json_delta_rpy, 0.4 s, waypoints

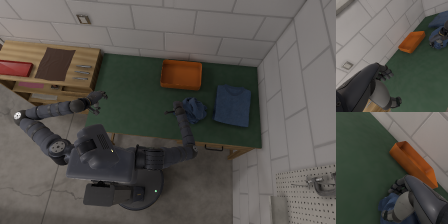R 550 -326 821, 0 0 -100, 98 18 0, 46, tips 15 5 124, 21 66 125, 4 67 126, -13 67 122, -27 72 109. L 420 146 1173, 8 -4 -100, -92 39 -9, 60, tips 15 -9 124, 21 -85 125, 4 -84 125, -13 -85 121, -28 -87 110. Base. Camera -73 -303 2361, 36 2 -93, 7 -100 0

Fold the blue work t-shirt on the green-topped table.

{"right": {"position": {"x": 0.0, "y": -0.4, "z": -2.2}, "rotation": {"roll": 0.1, "pitch": -0.2, "yaw": 0.0}, "grip": 0.26, "thumb": {"thumb_x": -0.4, "thumb_y": 1.9, "thumb_z": 0.3}, "index": {"index_x": 0.0, "index_y": -8.0, "index_z": 0.0}, "middle": {"middle_x": 0.0, "middle_y": -9.2, "middle_z": 0.0}, "ring": {"ring_x": -0.1, "ring_y": -8.2, "ring_z": -0.4}, "little": {"little_x": -0.1, "little_y": -7.5, "little_z": 0.0}}, "left": {"position": {"x": 0.6, "y": -0.6, "z": -0.2}, "thumb": {"thumb_x": 0.1, "thumb_y": -0.1, "thumb_z": 0.0}, "index": {"index_x": 0.0, "index_y": -0.2, "index_z": 0.0}, "middle": {"middle_x": 0.2, "middle_y": -0.4, "middle_z": 0.0}, "ring": {"ring_x": 0.0, "ring_y": -0.1, "ring_z": 0.0}, "little": {"little_x": 0.1, "little_y": 0.3, "little_z": 0.1}}, "base": {"forward": -0.1, "left": 0.0, "turn_left": 0.0}}
